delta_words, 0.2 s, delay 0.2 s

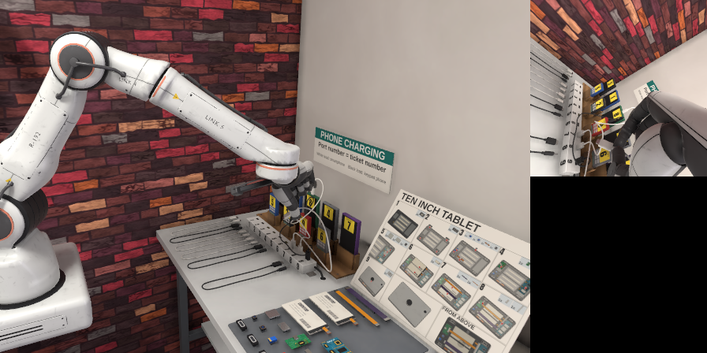R 94 446 1033, 34 90 28, -5 -28 96, 0, tips 24 57 155, 26 76 157, 9 64 89, -14 61 79, -31 60 72. Base. Camera 662, 1 32 95, 100 -3 0

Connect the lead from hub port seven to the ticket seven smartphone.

R right 72 up 15 away 41 ccw 9 tipright 26t502513493i502488493m500500500r500500500l501499500
